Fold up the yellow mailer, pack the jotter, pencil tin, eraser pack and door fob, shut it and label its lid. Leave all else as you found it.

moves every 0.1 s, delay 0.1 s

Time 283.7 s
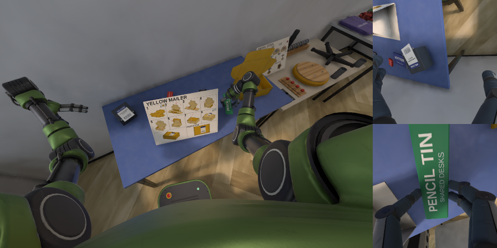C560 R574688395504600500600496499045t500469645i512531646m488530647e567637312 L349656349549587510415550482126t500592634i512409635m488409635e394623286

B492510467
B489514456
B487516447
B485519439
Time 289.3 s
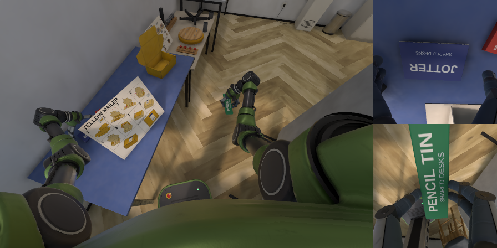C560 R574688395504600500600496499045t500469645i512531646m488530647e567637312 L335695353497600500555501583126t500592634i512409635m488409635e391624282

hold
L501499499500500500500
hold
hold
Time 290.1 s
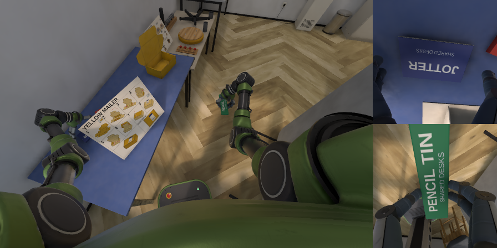C560 R560688393505600499600495499045t500469645i512531646m488530647e560640308 L336697352499600498554502584126t500590636i512410636m488411636e390624282

R427499484 L500515498t500498501i500502501m500501500
R427500484 L501514499t500494503i500505502m500503502
R428500484 L502510499t500500501i500501501m500501501
R428499485 Lt500492506i500509507m500509507
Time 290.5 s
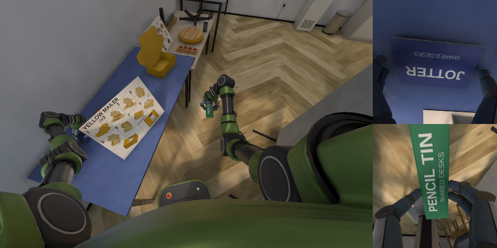C560 R533688387507600498600493499045t500469645i512531646m488530647e550644302 L336703352499600498554502584126t500585638i512414638m488413638e389622283

R429499484501500501500 Lt500493506m500509507
R429498483 Lt500489506i500511507m500510507
R429498483501500502500 Lt500488504i500512504m500513504
R432498484501500503500 L501499498t500490504i500506502m500506502
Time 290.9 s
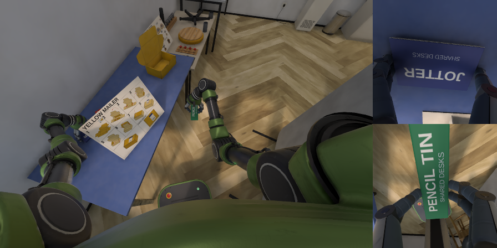C560 R510688383506600499600494499045t500469645i512531646m488530647e544645300 L336703352499600499554501584126t500580643i512422645m488422645e389621283

R454499489 Lt500485506i500509503m500509503
R478499494 Lt500478508i500513505m500512505
Lt500479507m500513505
Li500514505
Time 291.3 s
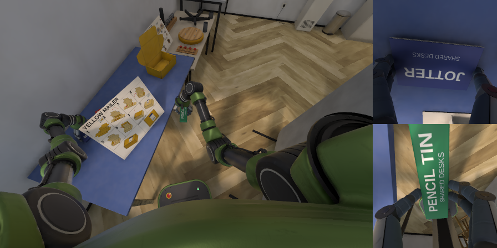C560 R495688379504600500600496499045t500469645i512531646m488530647e538645298 L336703352500600499554501584126t500578644i512423645m488423645e389622283

Lm500514505
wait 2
L501499498
L501493498
L501485498
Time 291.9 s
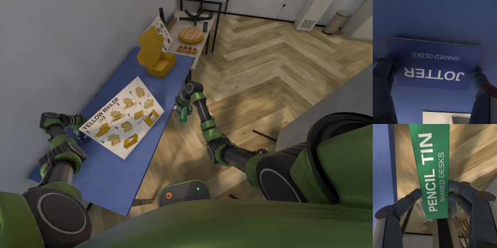C560 R495688379504600500600496499045t500469645i512531646m488530647e538645298 L336703352500600499554501584126t500577644i512423645m488423645e389622283

L501479499
L502478499
L502484499
hold
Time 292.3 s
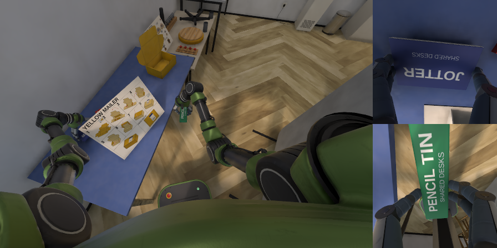C560 R495688379504600500600496499045t500469645i512531646m488530647e538645298 L336697352499600499554502584126t500577644i512423645m488423645e391624281

hold
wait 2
Lt500483506i500516505m500515505
R502499499 L502497499
R503499499 L503497500
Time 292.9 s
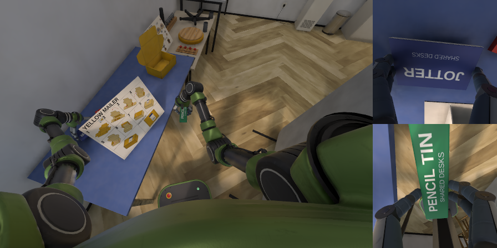C560 R495688379504600500600496499045t500469645i512531646m488530647e538645298 L336696352499600498554502584126t500577644i512423645m488423645e391624281

hold
hold
hold
hold
R501495499e499495502 L501494499e499494501
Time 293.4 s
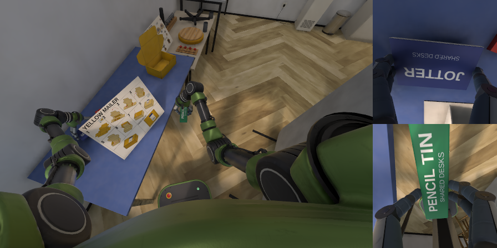C560 R495688379504600500600496499045t500469645i512531646m488530647e538645298 L336695352499600498554502584126t500577644i512424645m488423645e391625281

R501489499e499488502 L501488499e499487501
R501480499e499480502 L501479499e499479501
R501473499e499475502 L501472499e499475501
R501468499e499473503 L502467498e500474501
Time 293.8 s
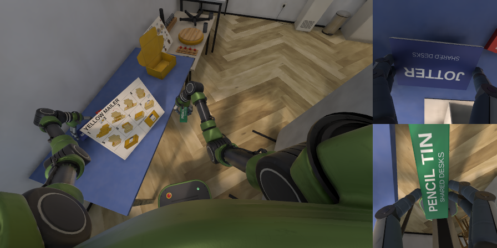C560 R496688379504600500600496499045t500469645i512531646m488530647e538644298 L336695352499600498554502584126t500577644i512424645m488423645e392624281

R501469499e499473503 L502468498e499473501
R501472500e499473503 L501471499e499472501
R501475499e499474502 L501474499e498472502
R501474499e499474502 L501474500e498473502
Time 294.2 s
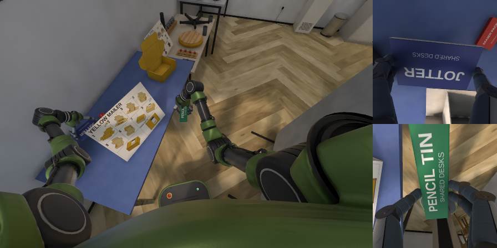C560 R495686379504600500600496499045t500469645i512531646m488530647e538644298 L336694352499600498554502584126t500577644i512424645m488423645e392624281

R501475499e499475502 L502475499e499473502
R501475499e499474502 L502474499e499473502
R501475499e499474502 L502473499e499473502
R501476499e499474502 L501474499e498472502
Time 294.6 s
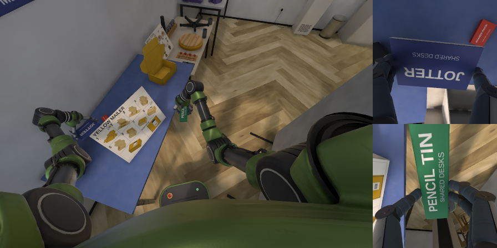C560 R495686379504600500600496499045t500469645i512531646m488530647e538644298 L336694352499600498554502584126t500577644i512424645m488423645e392624281

R502481499e500475501 L501480499e497471503
R502489499e500483501 L501488499e497479503
hold
hold
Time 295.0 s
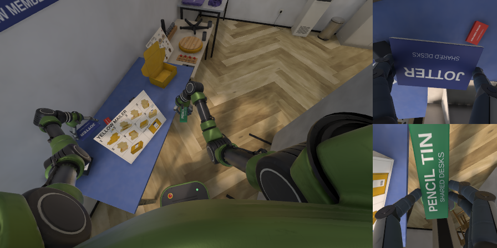C560 R495688379504600500600496499045t500469645i512531646m488530647e538645298 L336695352499600498554502584126t500577644i512424645m488423645e391625281

hold
hold
R501498499
R501498499 B502499501
B505496502
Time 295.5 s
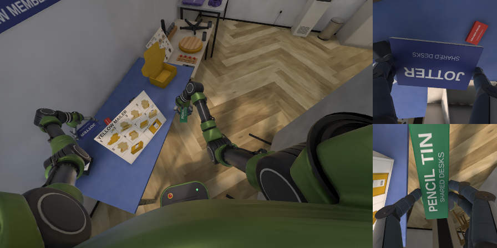C560 R496688379504600500600496499045t500469645i512531646m488530647e538645298 L336696352499600498554502584126t500577644i512424645m488423645e392625281

B508492504
B512488505
B516484507
B520481509
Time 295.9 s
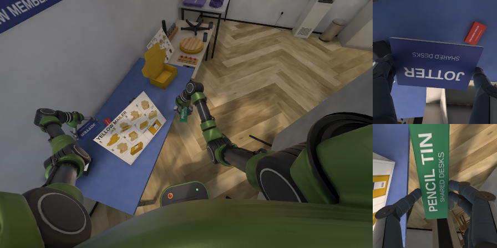C560 R496688380504600500600496499045t500469645i512531646m488530647e540645300 L337696353499600499554502584126t500577644i512424645m488423645e393625283

B524478511
B527475512
B530472513
B533469515
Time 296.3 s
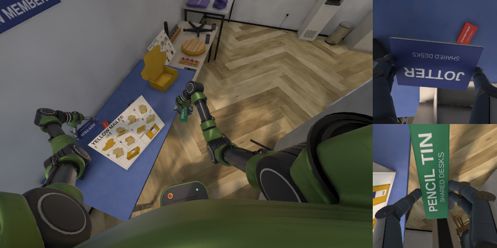C560 R496688380504600500600496499045t500469645i512531646m488530647e539645299 L337695352499600498554502584126t500577644i512424645m488423645e392625282

B537466516
B540464517
B542461518
B544459520
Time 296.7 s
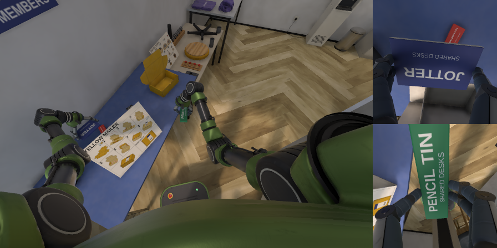C560 R496688380504600500600496499045t500469645i512531646m488530647e540645302 L336695352499600498554502584126t500577644i512424645m488423645e393625284

B547457521
B549456522
B551454522
Lt500484506i500516506m500515505 B552453523
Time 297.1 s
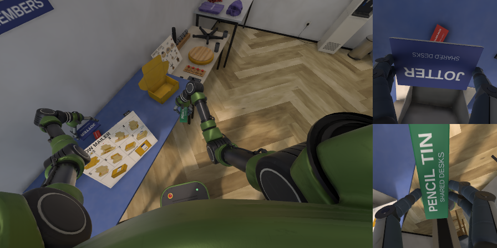C560 R495688380504600500600496499045t500469645i512531646m488530647e538645298 L336695352499600498554502584126t500577644i512424645m488423645e391625282

B553451524
B554450524
B555450524
B555450524
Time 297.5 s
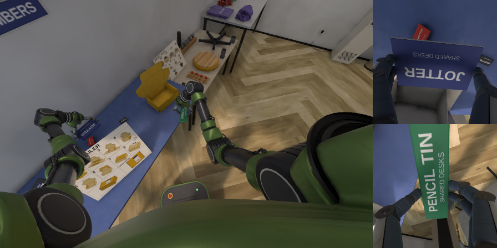C560 R496688379504600500600496499045t500469645i512531646m488530647e538645298 L336695352499600498554502584126t500578644i512424646m488424645e392625281

B555450524
B555450524
B555451524
B554451524
